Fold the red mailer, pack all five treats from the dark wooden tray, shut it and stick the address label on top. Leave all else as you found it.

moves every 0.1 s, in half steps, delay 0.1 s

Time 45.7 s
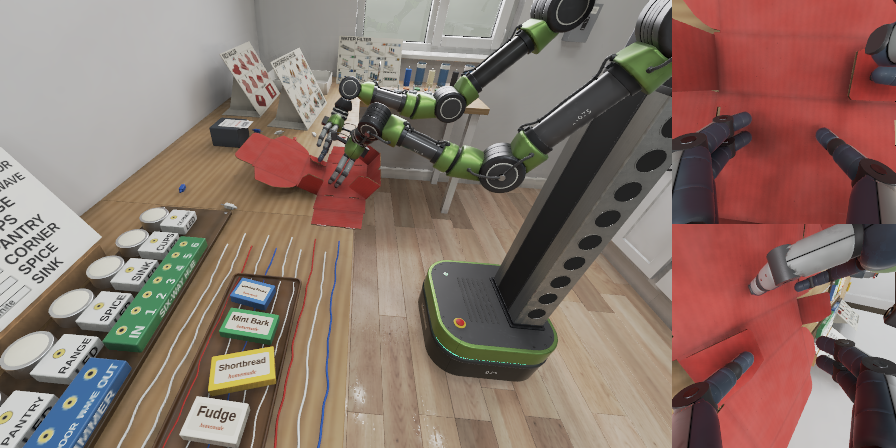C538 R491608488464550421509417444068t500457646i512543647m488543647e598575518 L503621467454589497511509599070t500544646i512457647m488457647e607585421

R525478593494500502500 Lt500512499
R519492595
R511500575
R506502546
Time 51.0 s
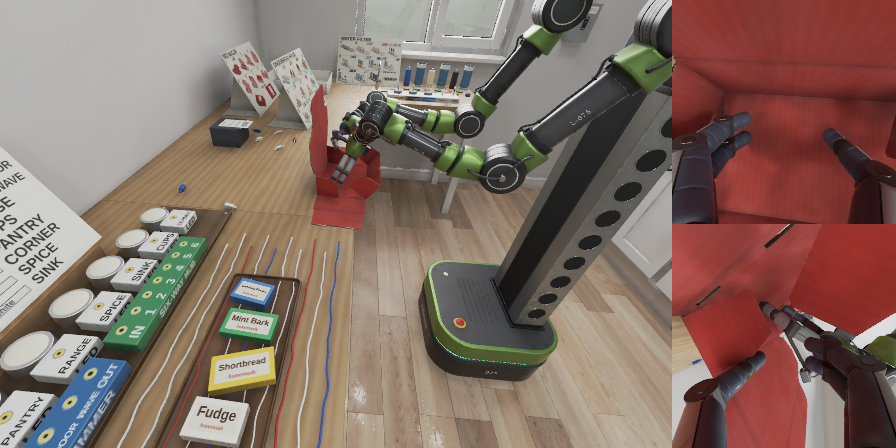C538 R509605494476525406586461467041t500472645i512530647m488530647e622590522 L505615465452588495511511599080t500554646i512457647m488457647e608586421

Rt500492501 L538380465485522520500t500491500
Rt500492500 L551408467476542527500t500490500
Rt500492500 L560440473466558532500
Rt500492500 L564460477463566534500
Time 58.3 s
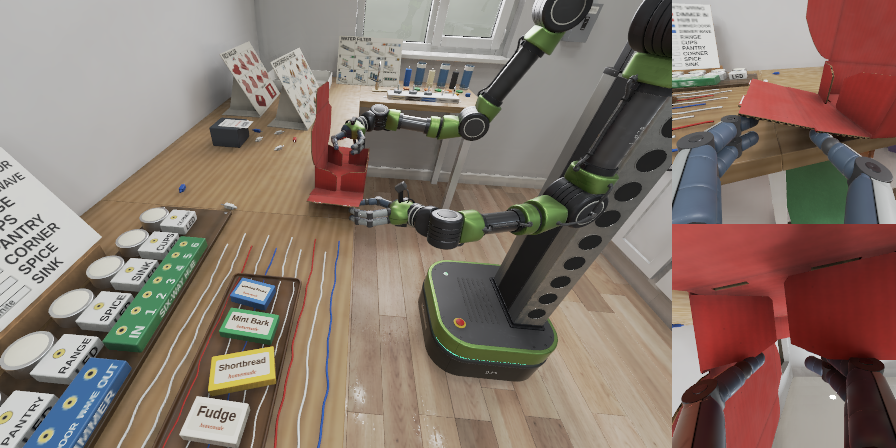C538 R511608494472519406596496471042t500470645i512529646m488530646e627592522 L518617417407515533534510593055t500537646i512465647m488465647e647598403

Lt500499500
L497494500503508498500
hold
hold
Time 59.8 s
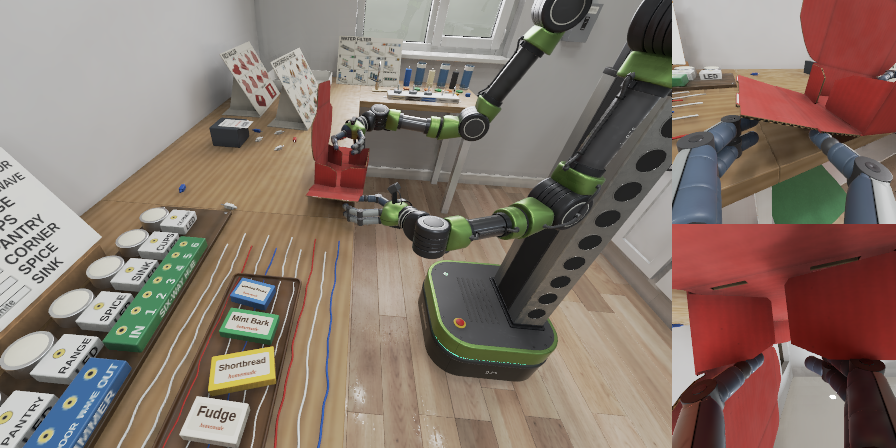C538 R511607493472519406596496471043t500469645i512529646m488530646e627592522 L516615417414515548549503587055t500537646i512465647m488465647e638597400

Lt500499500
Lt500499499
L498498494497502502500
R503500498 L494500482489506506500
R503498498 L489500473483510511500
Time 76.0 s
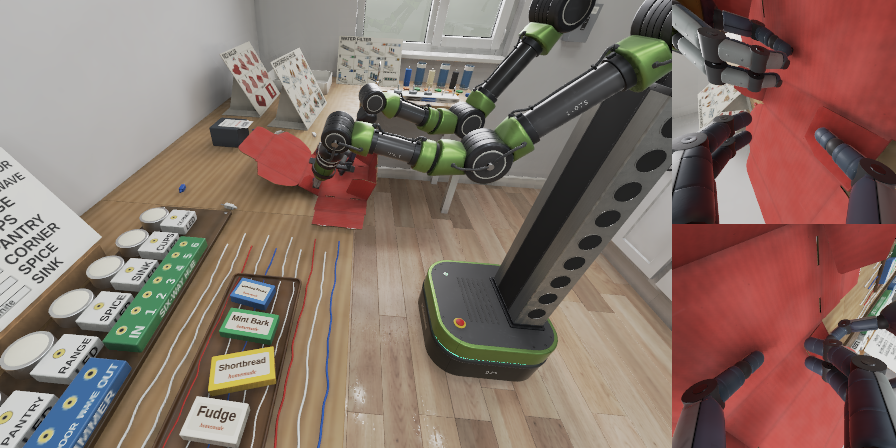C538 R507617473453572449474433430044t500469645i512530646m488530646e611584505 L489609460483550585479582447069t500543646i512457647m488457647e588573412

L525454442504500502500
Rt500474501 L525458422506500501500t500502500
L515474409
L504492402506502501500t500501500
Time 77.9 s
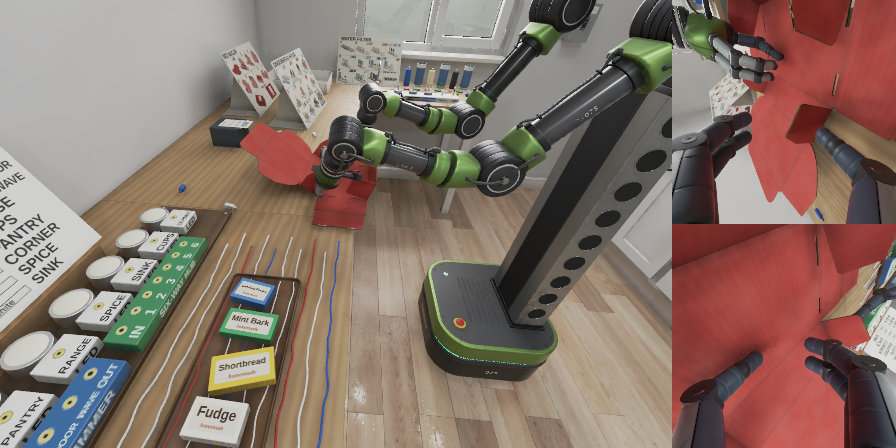C538 R507617473453572449474433430045t500468645i512530646m488530646e611584505 L493602439481546587480585450070t500544646i512457647m488457647e592577403

L570494427511422456500
L577492421514414450500t500495500i500505500m500505500
L574504429525416454500m500502500
L566516438539420462500t500487497i500510498m500510498
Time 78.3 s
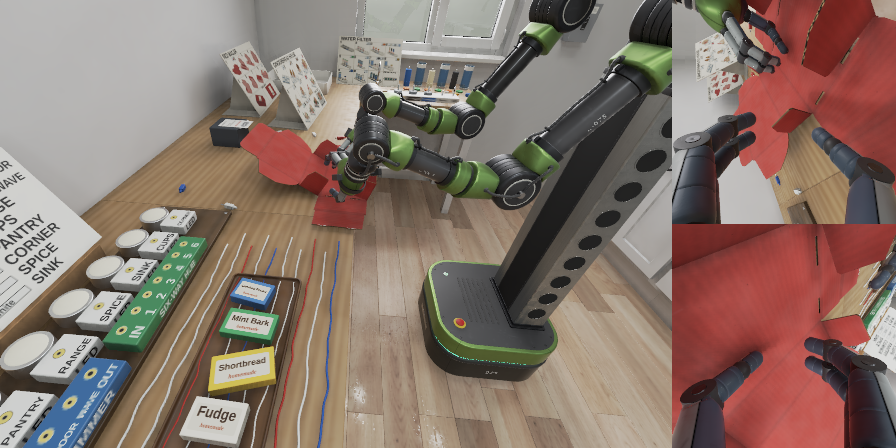C538 R507617473453572449475433430045t500468645i512530646m488530646e611584505 L503601428457548577520588457059t500538646i512462647m488462647e605586400

Rt500475501 L559526448548424470500t500496499i500503499m500503499
L555530454554428475500t500488498i500510499m500511499
L553530458555428476500t500505502i500497501m500497501
L553530461555428476500t500505501
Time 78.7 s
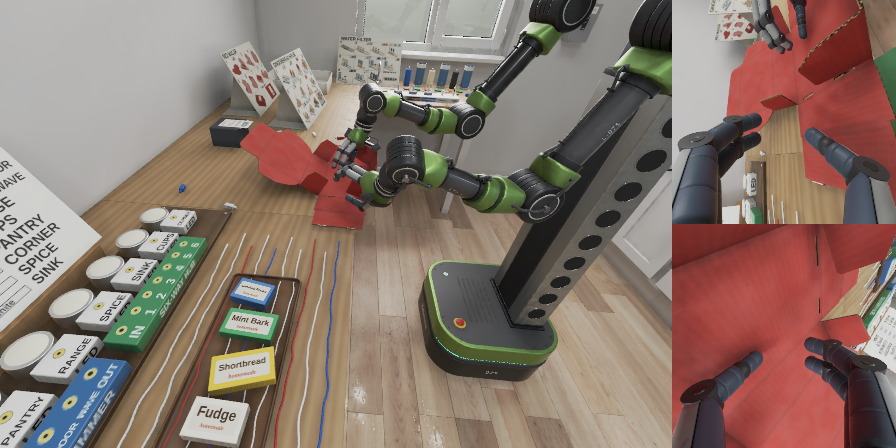C538 R507617473453572449474433430045t500468645i512530646m488530646e611584505 L510605421437538568542590488043t500530644i512469646m488469646e617591399

L553530461555428476500
L551528462557428478500
L550530460557428478500m500499500
L550528460557428478500
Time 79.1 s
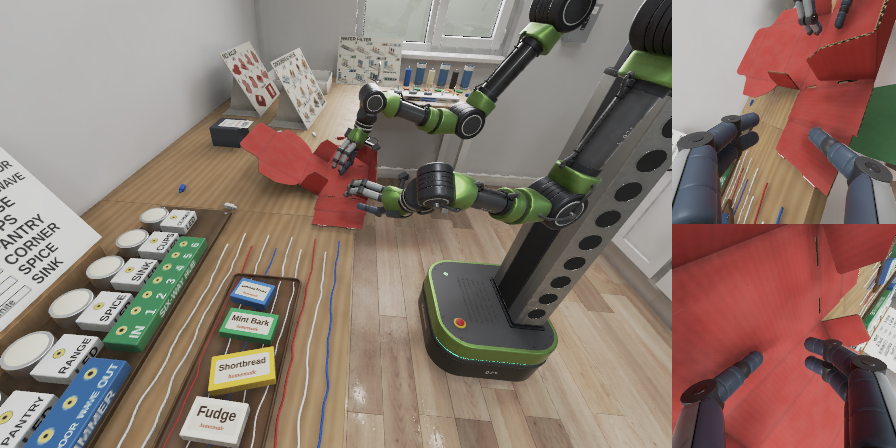C538 R507617473453572449474433430045t500468645i512530646m488530646e611584505 L518609414419530550549582531054t500536645i512465647m488465647e634596400

L550528460557428478500
L551528462557428478500
L550528460557428478500
L549530461557428478500
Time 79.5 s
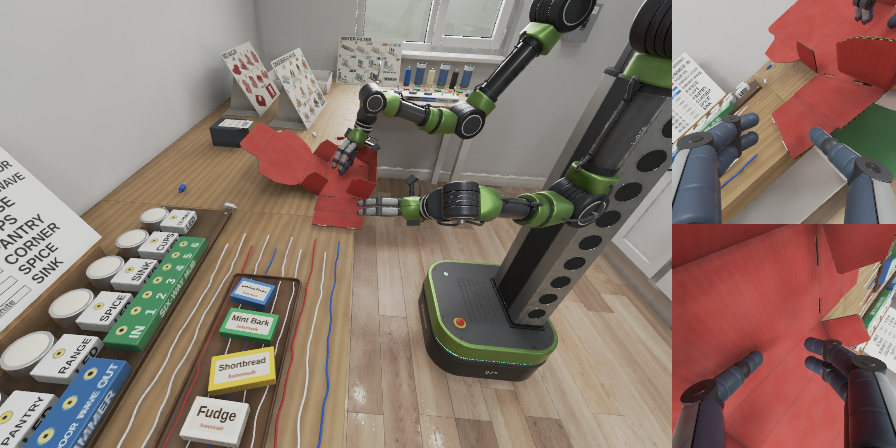C538 R507617473453572449474433430045t500468645i512530646m488530646e611584505 L525613407407529525538561570054t500536645i512465647m488465647e650598404

L544538465559430481500
L539554472563432489500
L530582484567440503500
L517604492566448516500
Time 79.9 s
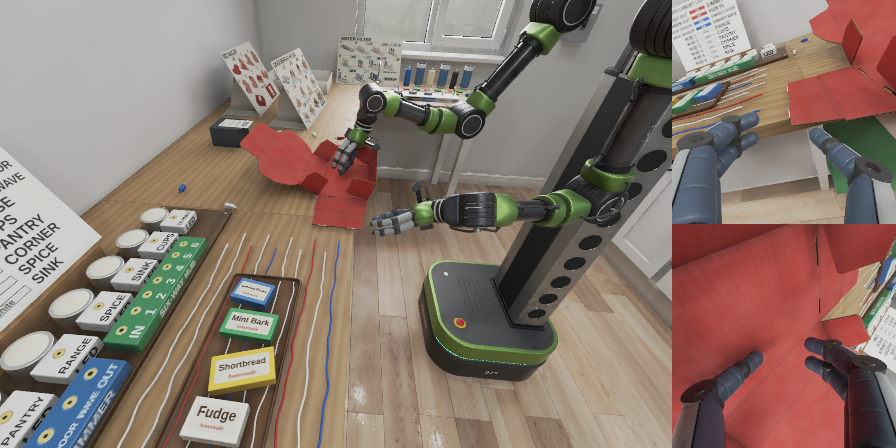C538 R507617473453572449475433430045t500468646i512530646m488530646e611584505 L531619401406534500511532594055t500536645i512465647m488465647e663597408

L488592497549462517500
L459562500529476510500
L440524504
L439500507501498502500
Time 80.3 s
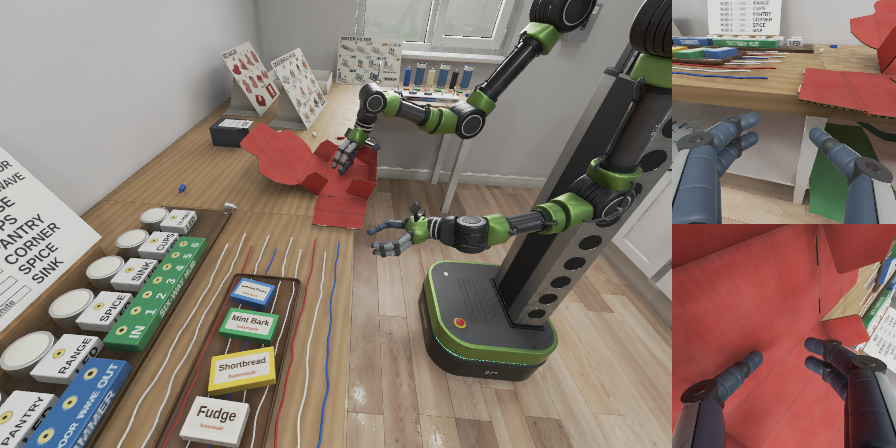C538 R507617473453572449475433430045t500468646i512530646m488530646e611584505 L528632401405528489490507599055t500536645i512465647m488465647e665597407

L453476505492510503500
L467458501485526507500
L476450499472546510500
Rt500475501 L477450500463562514500
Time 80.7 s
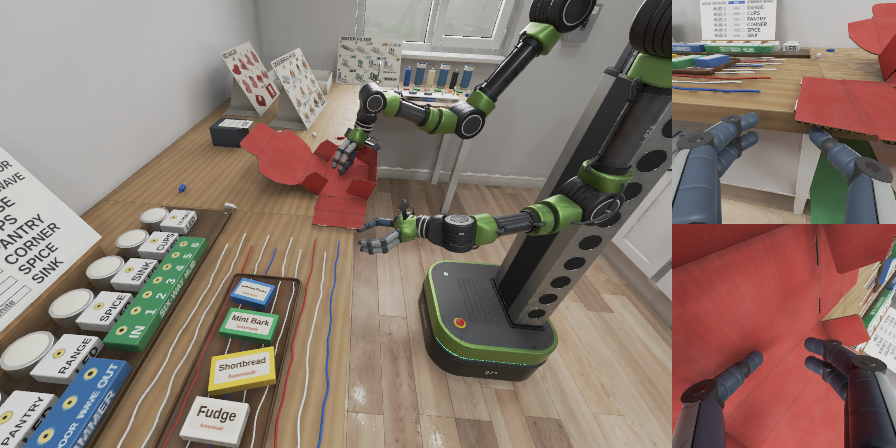C538 R507617473453572449474433430045t500468646i512530646m488530646e611584505 L522628401403525494497511599055t500536645i512465647m488465647e660597406

L476454501457572516500
L475456504460578517500
L474452513470584516500
L473448521485586510500
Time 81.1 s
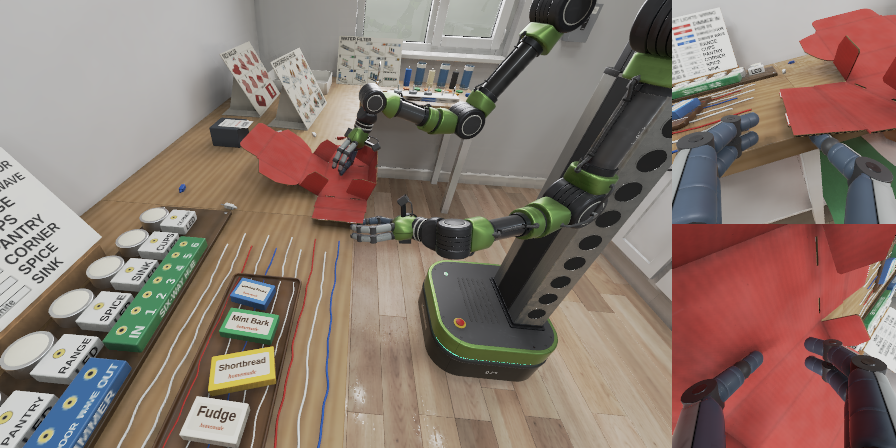C538 R507617473453572449474433430045t500468646i512530646m488530646e611584505 L518620403406518530535534587055t500536645i512465647m488464647e644597402

L475444533510576497500
L477446541534560478500
L482454548550540457500t500501501
L486464550558524444500
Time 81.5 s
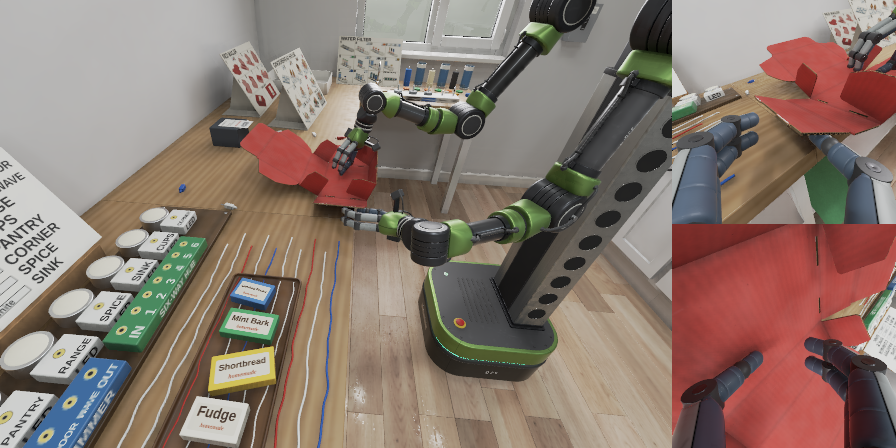C538 R507617473453572449474433430045t500468646i512530646m488530646e611584505 L515612409423518562564522573054t500536645i512465647m488464647e626594394

L493474552558510431500
L498480552554500426500
L504484553550492422500
L508490552546484420500
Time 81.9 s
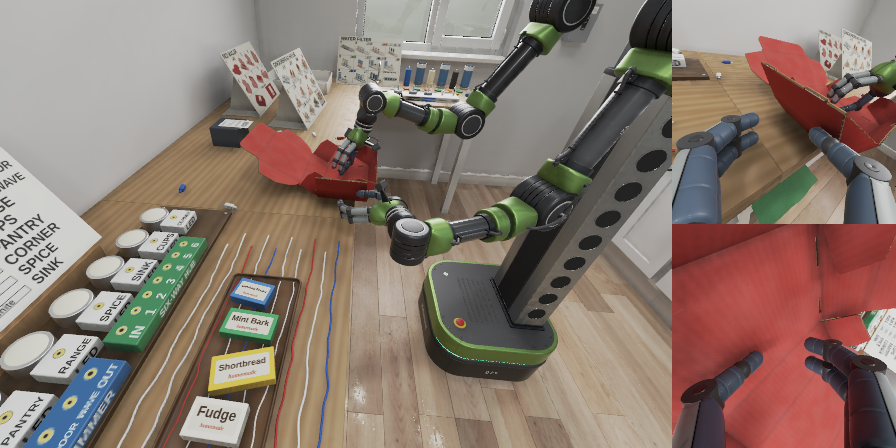C538 R507617473453572449474433430045t500468646i512530646m488530646e611584505 L514609415432524570568482571055t500537646i512465647m488464647e620592393

L512494554543480420500t500501500
L514498556538480426500
L507506563523492449500
L499514572507506477500t500501499
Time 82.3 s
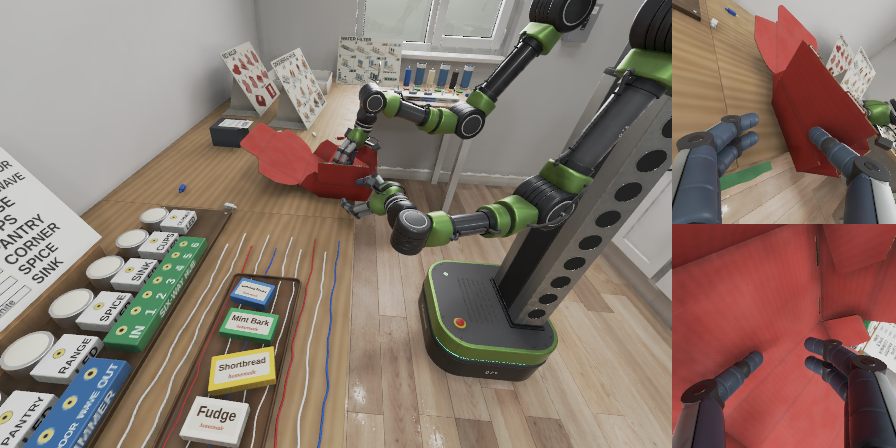C538 R507617473453572449474433430045t500468646i512530646m488530646e611584505 L516609424439536570543440568055t500536646i512465647m488464647e625594397

L490526577492524503500
L484532574485534520500
L485526555485532520500
L492516529492518512500
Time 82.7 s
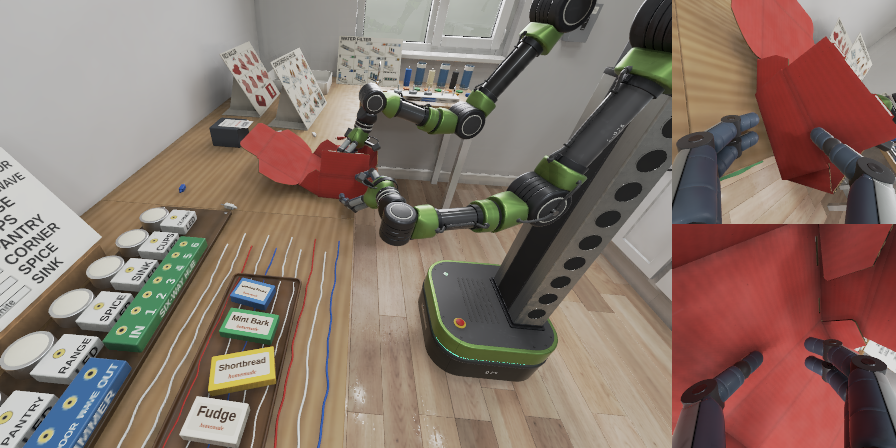C538 R507617473453572449474433430045t500468646i512530646m488530646e611584505 L514611434446536576552444564058t500539645i512465647m488464647e620592398

L504500489502492493500
Rt500476500 L515486452511470481500t500495501
L517478428510466487500t500494501
L512476416504476505500t500494500
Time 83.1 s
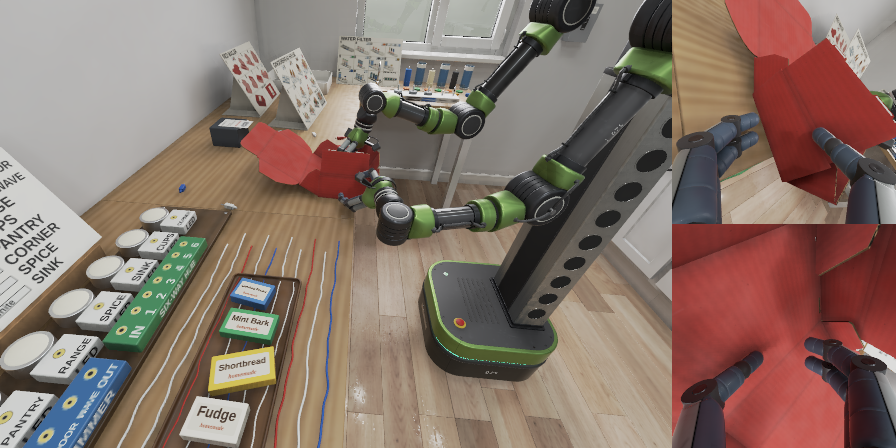C538 R507617473453572449474433430044t500469645i512530646m488530646e611584505 L515611431443537574546440566056t500537646i512465647m488464647e622593398

L502482425489494532500
Rt500475501 L493494434477508554500
L490510436464516570500
L493520437459516574500t500502500
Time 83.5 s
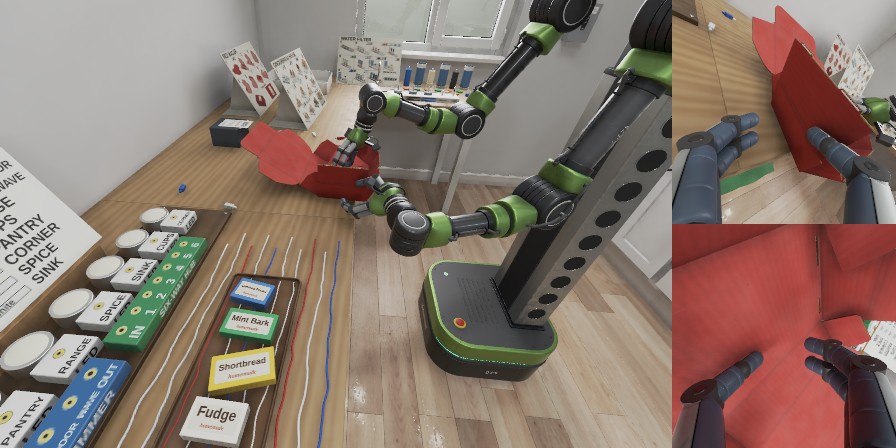C538 R507617473453572449474433430044t500469645i512530646m488530646e611584505 L515609421436531571554453570052t500534645i512465647m488464647e623593396

L499520450467512555500
L499512470479506532500
hold
Lt500501500
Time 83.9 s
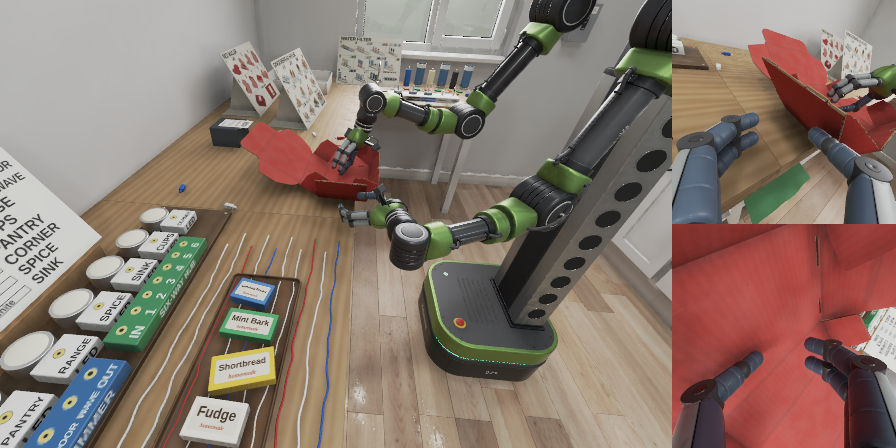C538 R507617473453572449474433430044t500469645i512530646m488530646e611584505 L514611413433524570568482571054t500536645i512465647m488464647e620592393

hold
hold
Rt500470499i500504500m500505500 L537488491489494506500t500504500i500496500m500496500
Rt500460496i500513500m500513500 L571472487479488512500t500508500i500492500m500493500
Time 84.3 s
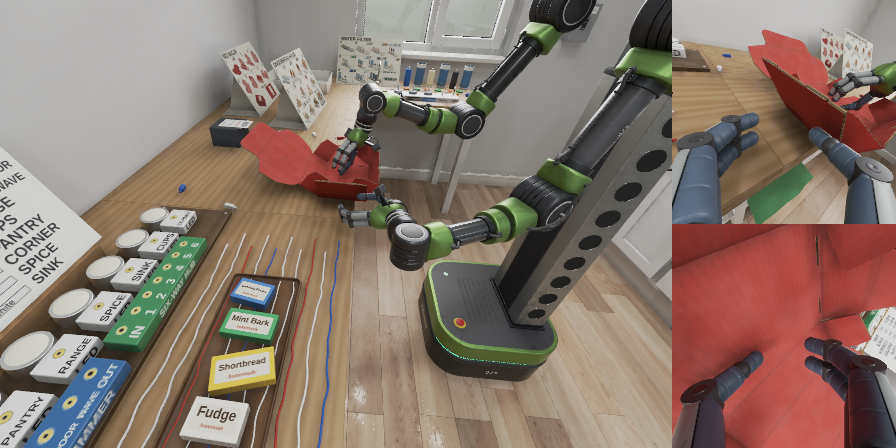C538 R507617473453572449474433430044t500469645i512530646m488530646e611584505 L514611413432524570568483571055t500536645i512465647m488464647e620592392

Rt500458495 L589446496472482507500m500493500
Rt500457495 L584418515470478498500
Rt500459494i500504500 L564398536472476484500
R506520511 L548392554474474477500
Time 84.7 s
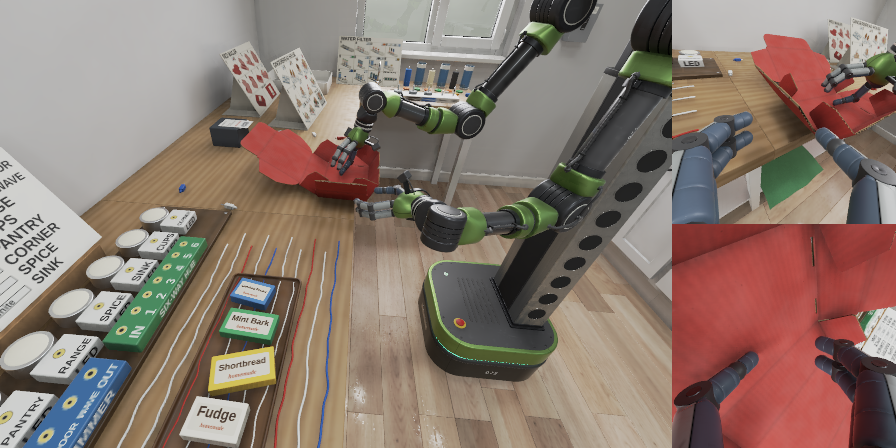C538 R506616472452571448475433430062t500463645i512542646m488542646e611584505 L526603412426531559561495579069t500544645i512457647m488458647e634596397

R510486515 L516404574473478476500
R514444524 L485422596471484477500
R524410540491500502500 L461436612473486478500
R531388552481502508500t500477495 L452444620474486480500
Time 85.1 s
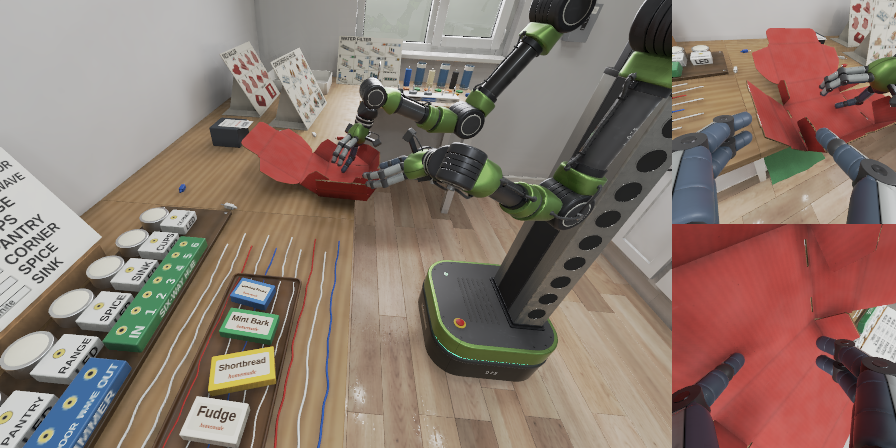C538 R508612474453572449474433430086t500439643i512543646m488543646e611584506 L528590423425549545552500586070t500544645i512457647m488457647e639597401

R541380567470500514500t500508502 L449448622478484482500
R552390581462500517500t500525505 L449454622482480481500
R561418600460494514500t500527505 L438472618483476475500
R567446613457490511500t500519502 L429498613484470470500
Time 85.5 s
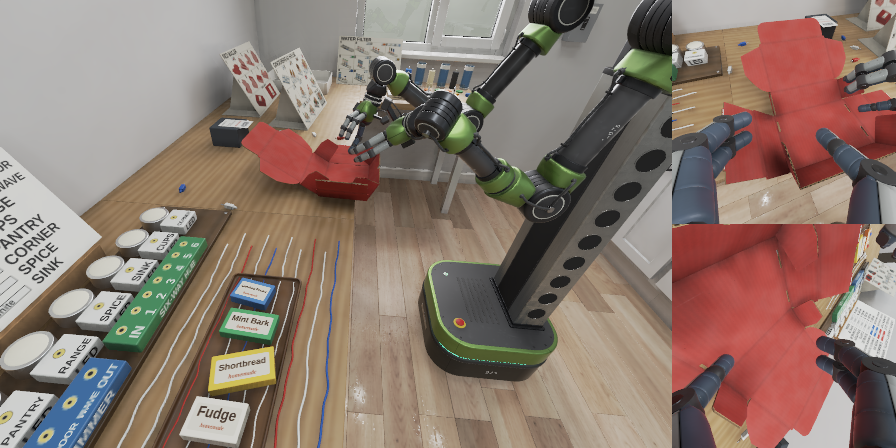C538 R514593486448558438479420443079t500446645i512543646m488543646e616587513 L518583443429564530543506590070t500544645i512457647m488457647e623593406

R571472622459484507500 L426532602482464461500
R575494620463480504500t500504500 L431562590481458457500
R574534590474474503500 L446588574477454452500
R571572554487468503500 L462608558477454452500
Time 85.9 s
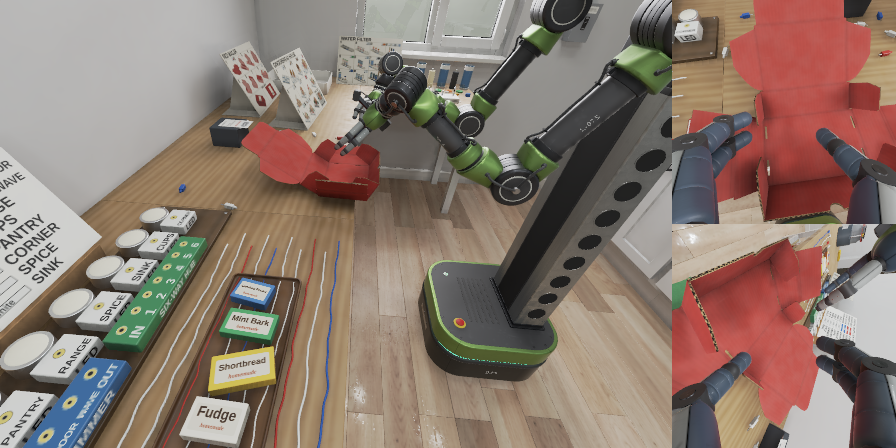C538 R523590502452545424485411457071t500455645i512543646m488543646e622590521 L508588455439578512528507596070t500544645i512457647m488457647e612589413

R565606520498464501500 L476618544481464464500
R558616502506464501500 L489622534
R543590496506474501500 L497622528
R528556496 L500618526
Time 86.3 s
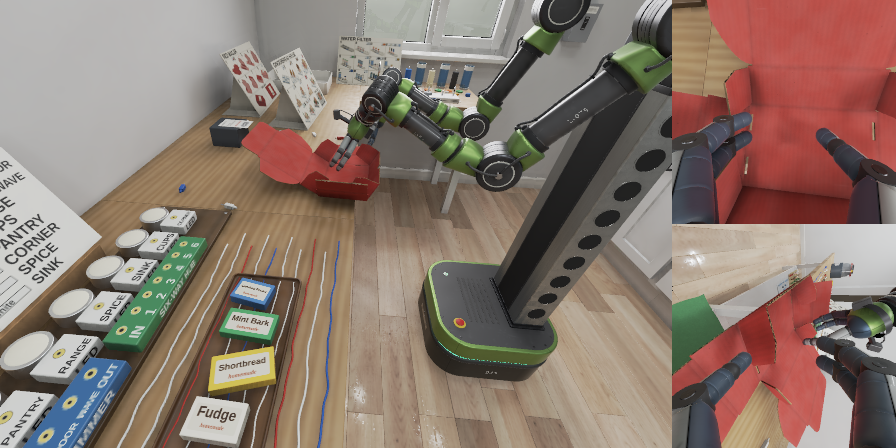C538 R533605506466542416493410457070t500455645i512543646m488543646e629592523 L504606463454588494512512599070t500544645i512457647m488457647e605584421

R513522497503494500500 L502596519
R506508498 L503570510
L502548503
L502536499
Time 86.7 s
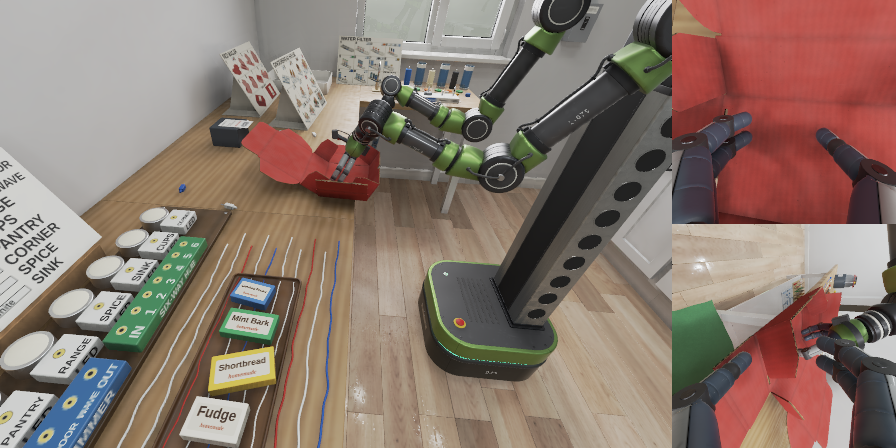C538 R535610506470544415495410456070t500455645i512543646m488543646e631593523 L504620466454589494511513599069t500543645i512457647m488457647e607585421

L503530498
Lt500502501
hold
Lt500504502
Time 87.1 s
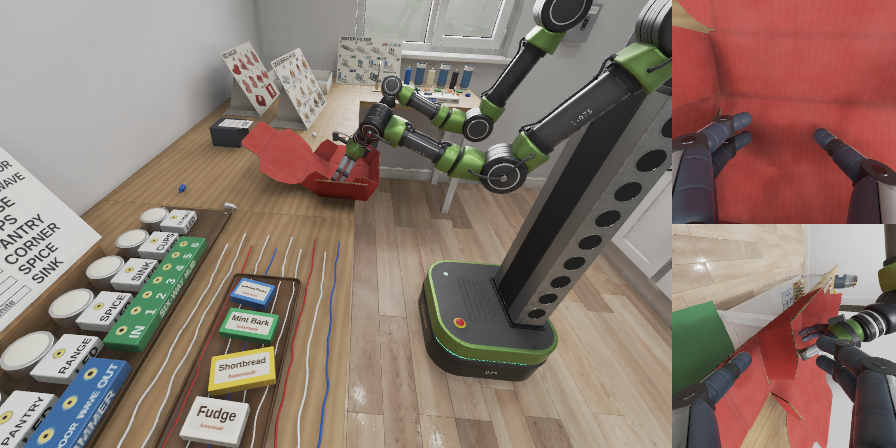C538 R536610506470544415495411456070t500455645i512543646m488543646e631593523 L504621466453588497511510599067t500541644i512457647m488457647e608585421

hold
Lt500505502
Lt500506502
hold
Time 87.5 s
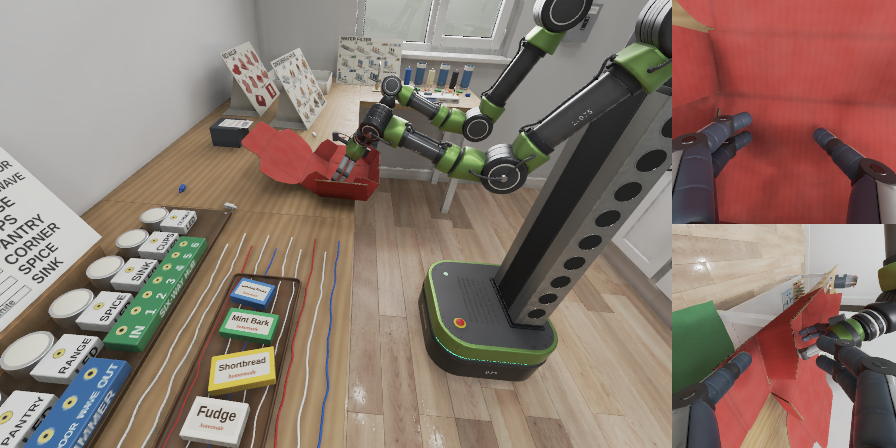C538 R536610506470544415495411456070t500455645i512543646m488543646e631593523 L504621466453588497511509599067t500541645i512457647m488457647e608586421

R497500500 Lt500507502
R497502500
Lt500508501
R497502500
hold
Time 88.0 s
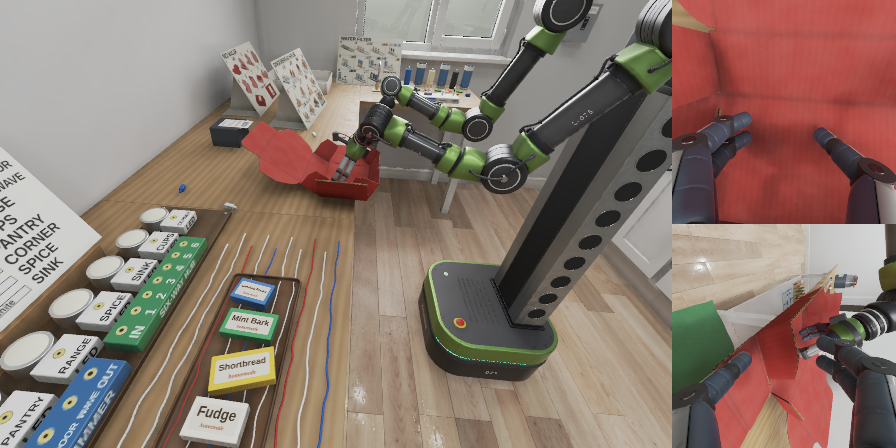C538 R535610506470544415495411456070t500455645i512543646m488543646e631593523 L504621466453588498512509599068t500542646i512457647m488457647e608586421

Lt500508501
Lt500509501
hold
R490494490501496502500
R474484470502492506500 Lt500509500
R463478450503486510500 Lt500510500
R459476433504478515500
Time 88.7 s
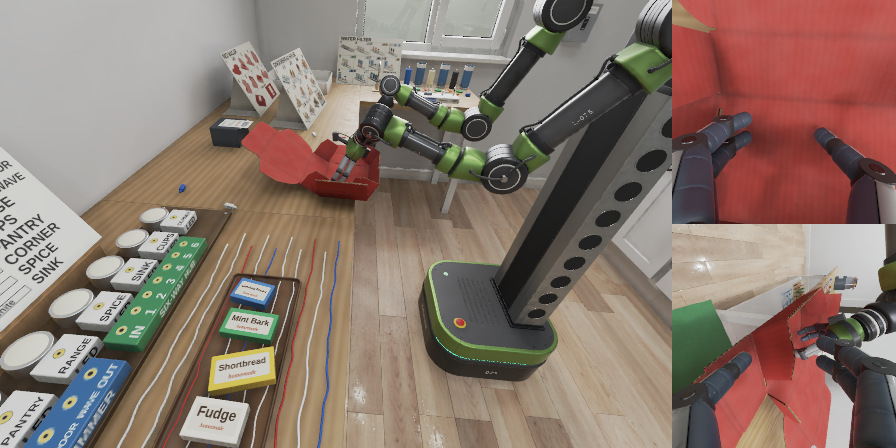C538 R533608502472544415499411455070t500455645i512543646m488543646e628592522 L504621466453588498512509599068t500543645i512457647m488457647e608586420

R473482424505476516500
R491492418505476516500
R512506419503482513500 Lt500510501
R532520424502488509500
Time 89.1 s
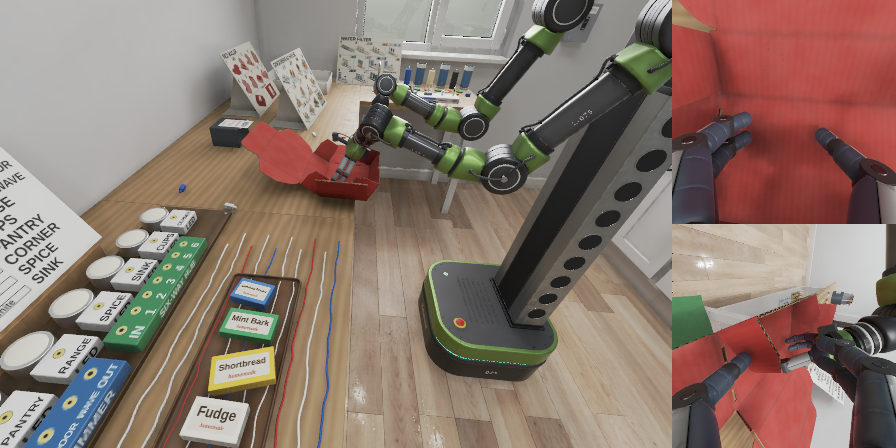C538 R530606490479544413511413453070t500455645i512543646m488543646e625591519 L504621466453588498512509599069t500543645i512457647m488457647e608586420

R534524440
R527520463
Rt500501500 Lt500511501
Rt500501501
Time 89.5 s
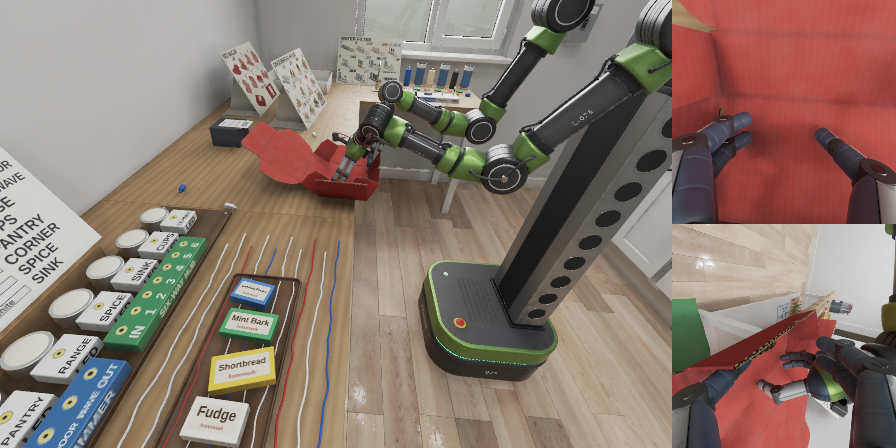C538 R534609483480544413515413453070t500456645i512543646m488543646e630593517 L504621466453588498512509599069t500543645i512457647m488457647e608586420

R493496508
R476484527 L502528499
R465476549499502498500
R465478571498506494500
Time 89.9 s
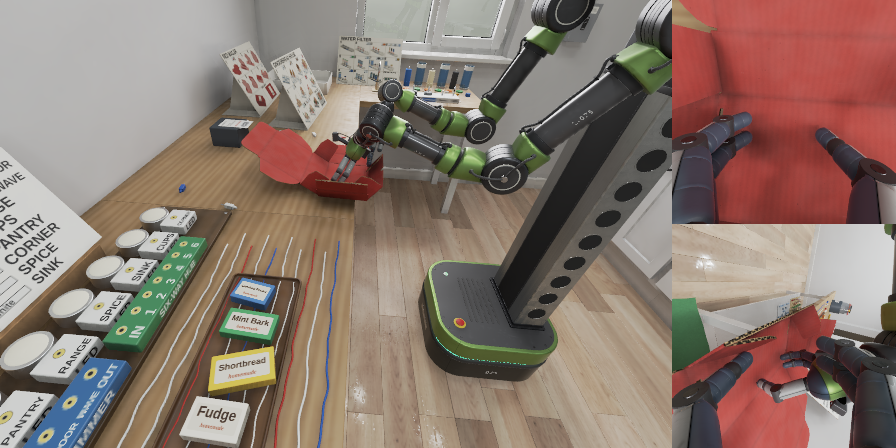C538 R533608485480544412515413453069t500457646i512543646m488543646e630593517 L504621466453588498512509599069t500544646i512457647m488457647e608586420

R476484585498512491500 Lt500511500
R492496593497516490500
R488498594501518492500t500500499
R465494591506516498500
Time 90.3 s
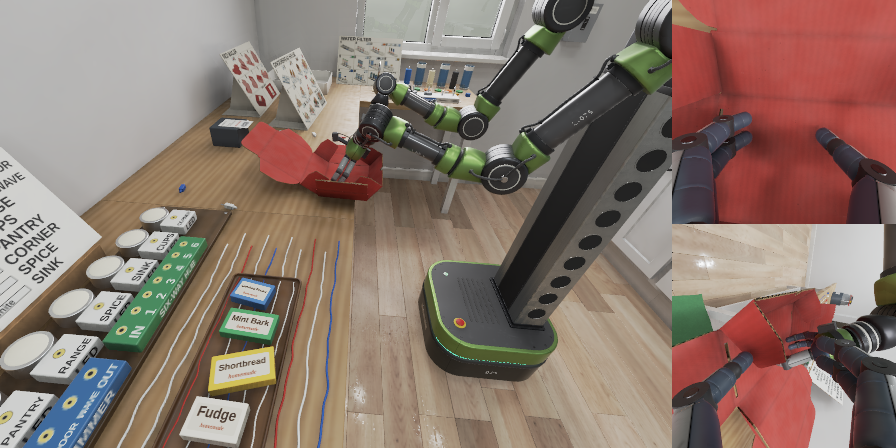C538 R530606497477544413509412453069t500456646i512543646m488543646e625591521 L504621466453588498512509599070t500544645i512457647m488457647e608586420

R435490579511514504500
R409490559512512508500t500499500
R394498533510510510500
R383506514507508509500
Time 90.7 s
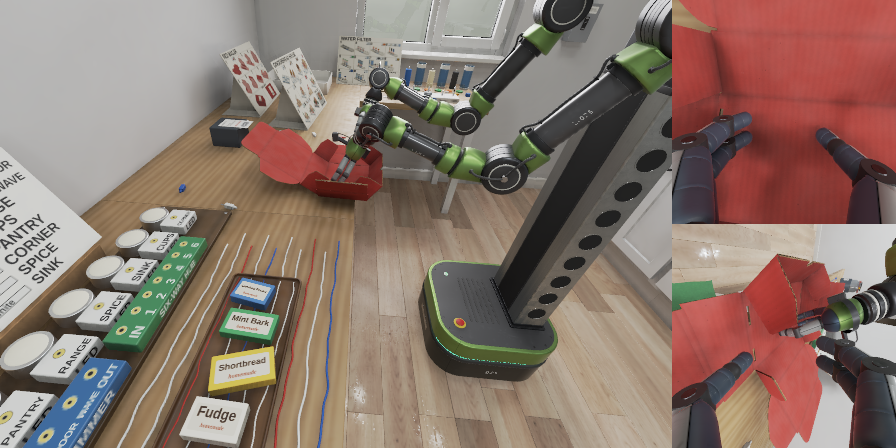C538 R518605509469547418507415449070t500456645i512543646m488543646e616587526 L504621466453588498512509599070t500544645i512457647m488457647e608586420

R379510499506506508500
R379512492505506509500
R400504477503506508500
R442486459499504506500
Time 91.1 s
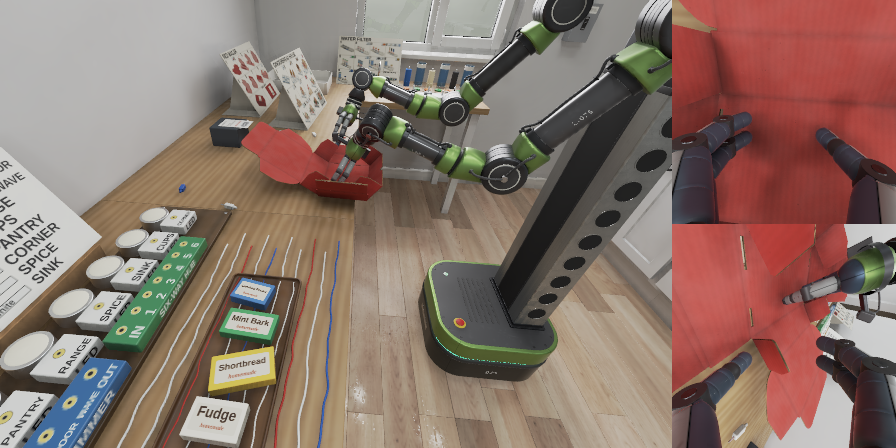C538 R500606509465548419509416446070t500456645i512543646m488543646e604579526 L504621466453588498512509599070t500544645i512457647m488457647e608586420

R477476439498504504500
R493476424500502503500
R490488416503502500500 Lt500511501
R478506415
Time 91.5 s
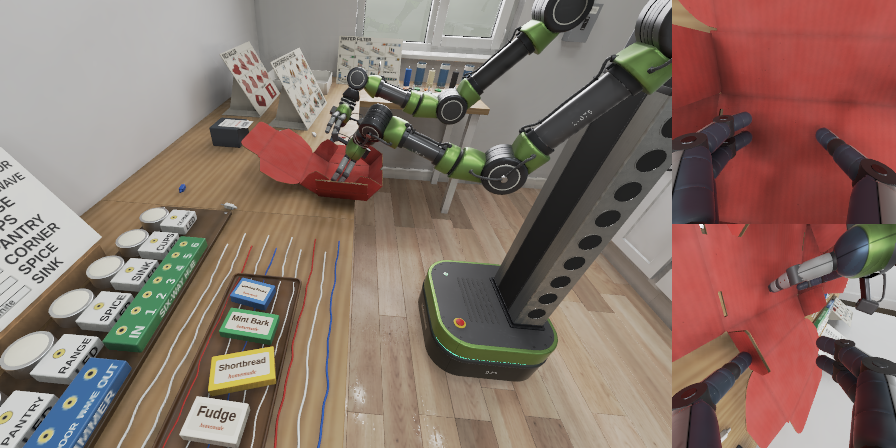C538 R497603500463547420510416446070t500456645i512543646m488543646e603578524 L504621466453588498512509599070t500544645i512457647m488457647e608586420

R471524421503500498500
R464544432503500498500t500501500
R469548451503500498500
R478536469
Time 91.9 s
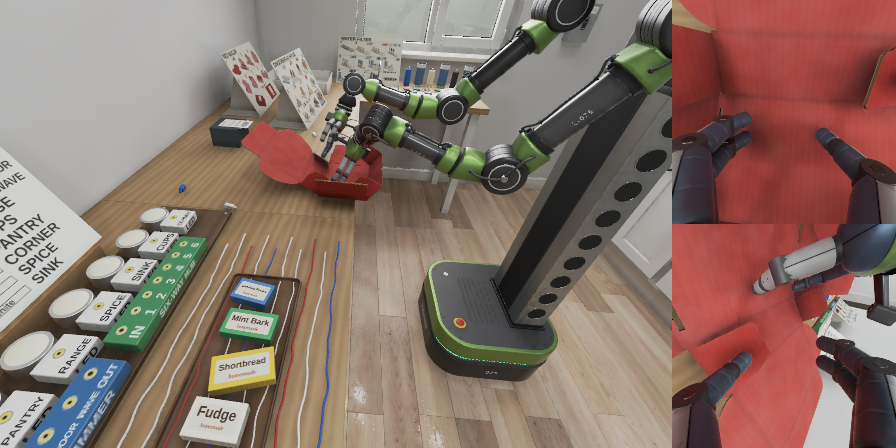C538 R493607488464549421509417445070t500456645i512543646m488543646e600577519 L504621466453588498512509599070t500544646i512457647m488457647e608586420

hold
hold
R506492508t500499500
R519468523498500501500t500498500
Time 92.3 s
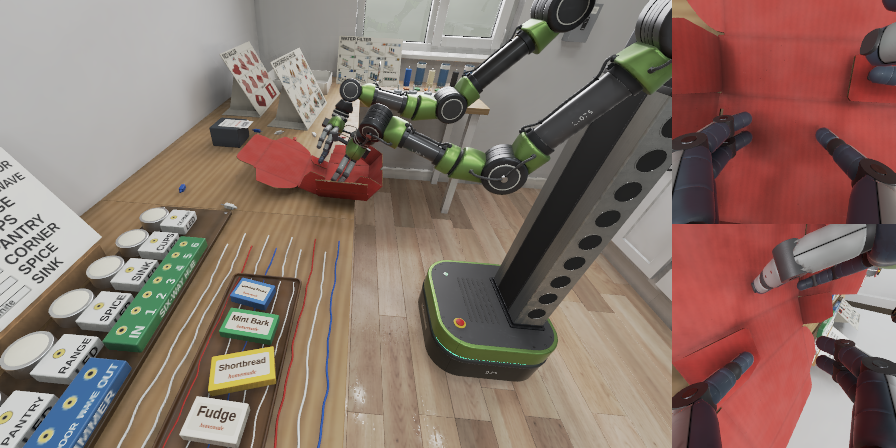C538 R491610486464550421508417444068t500457645i512543646m488543646e598575517 L504621466453588498512509599070t500544646i512457647m488457647e608586420

R530454548
R535454569496500501500
R532468585494500502500 Lt500511500
R526486597
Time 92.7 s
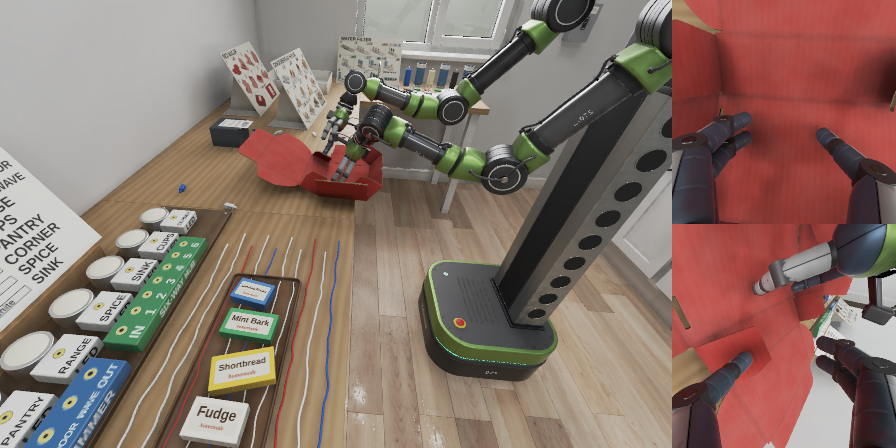C538 R496603494463548421509417445070t500456645i512543646m488543646e602578520 L504621465453588498512509599070t500544646i512457647m488457647e608586420

R517498586
R509502559
R504502530498498501500
hold
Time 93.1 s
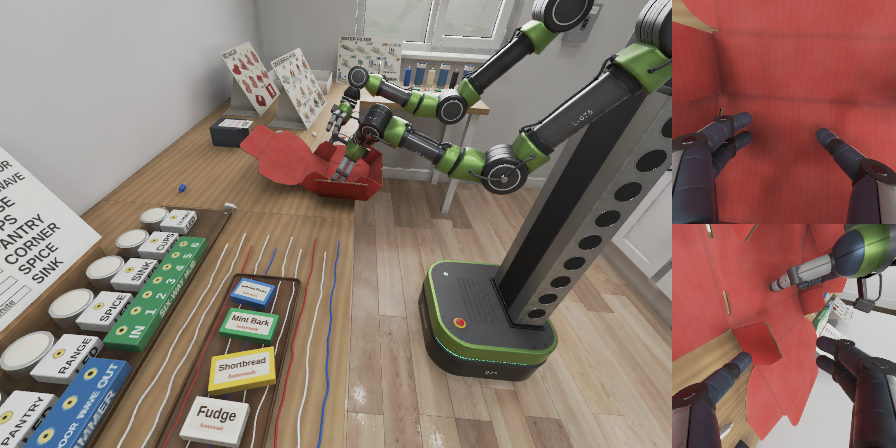C538 R498603504463547420509416447070t500456645i512543646m488543646e603578524 L504621466453588498512509599070t500544645i512457647m488457647e608586420

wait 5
R498502501 Lt500511501
hold
hold
hold
R507506515499490518500t500509500i500491500m500491500
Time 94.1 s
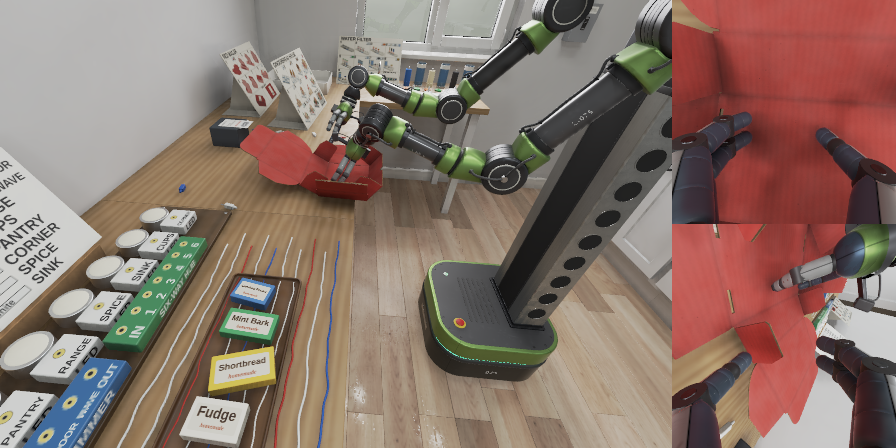C538 R498603505463546420510416447070t500456645i512543646m488543646e603578525 L504621466453588498512509599070t500544646i512457647m488457647e608586420

R514510530498480540500t500512500i500488500m500488500
R516516543498472558500t500512500
R511516543498470565500t500508498
R469512519499474554500t500502500 Lt500511500
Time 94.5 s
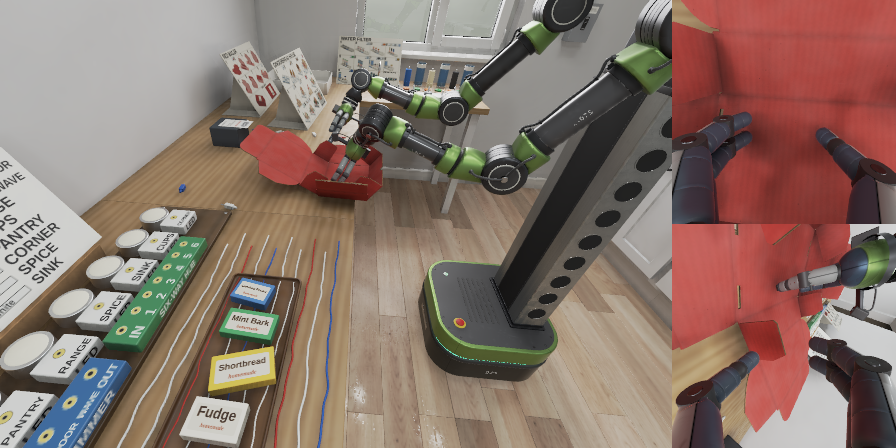C538 R499603508463540416527418449051t500466645i512533646m488533647e607581527 L504621465453588498512509599070t500544646i512457647m488457647e608586420

R430506486500482538500t500509498i500493499m500493499
R415498438500490523500t500517496i500486497m500486497
R431494404t500499501i500500501m500500501
R474494413502494512500i500504501m500504501
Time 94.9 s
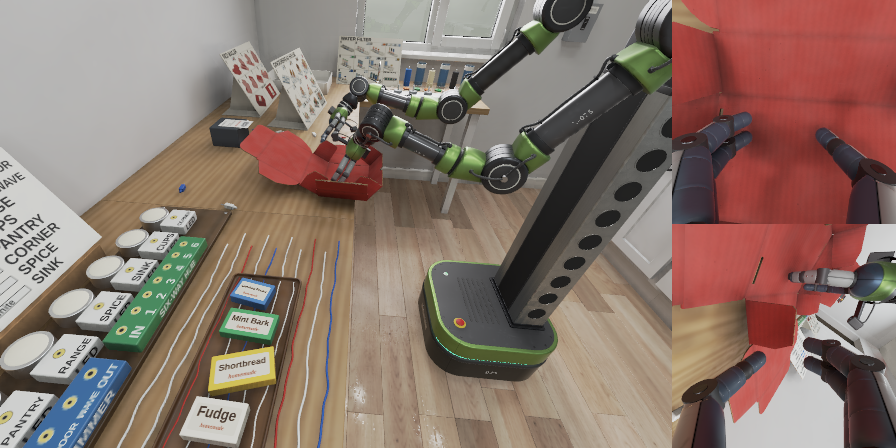C538 R493604508465531412552428454034t500475644i512526646m488526646e605579528 L504621466453588498512509599069t500544646i512457647m488457647e608586420

R514494440504488518500
R543498474504482528500m500504500
R557496491506476533500
R562498497504474537500
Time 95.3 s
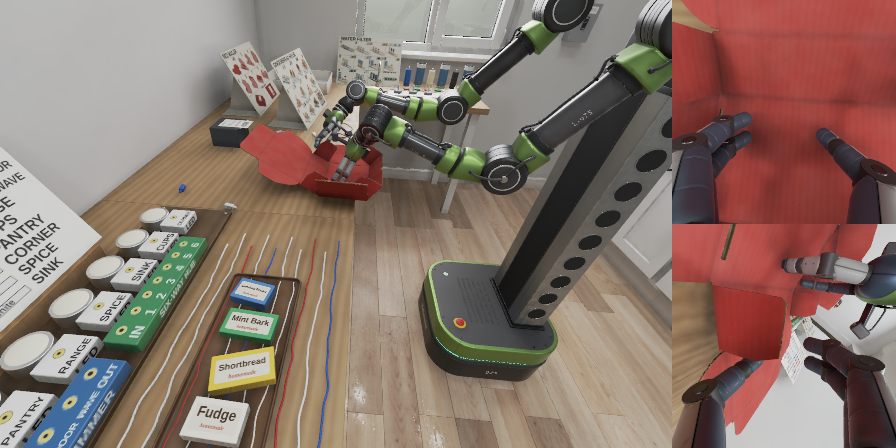C538 R492603497468529410562434457044t500469646i512530647m488530647e607581524 L504621465453588498512509599070t500544645i512457647m488457647e608586420

R564500500505472539500
R566504499506476536500
R566508499506482533500t500499500
R566514496505488522500
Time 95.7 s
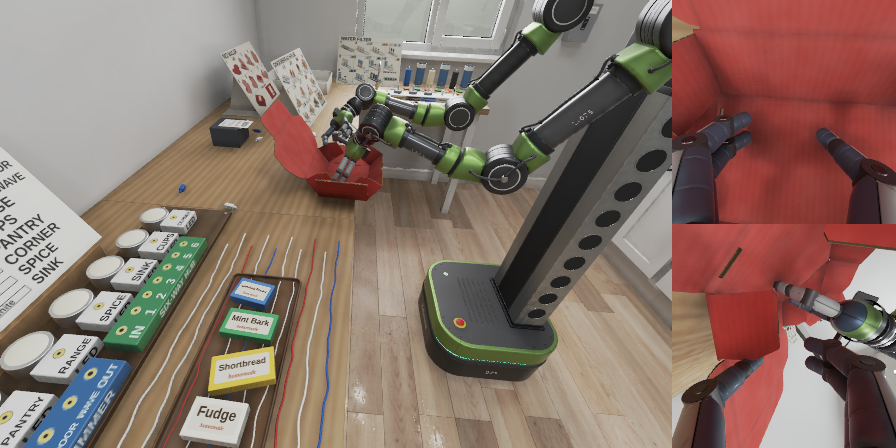C538 R502602497475526407579450464044t500469646i512530647m488531646e615586524 L504621465453588498512509599070t500544645i512457647m488457647e608586420

R562516494503494513500
R545516492501496507500
R528514490
R511512488
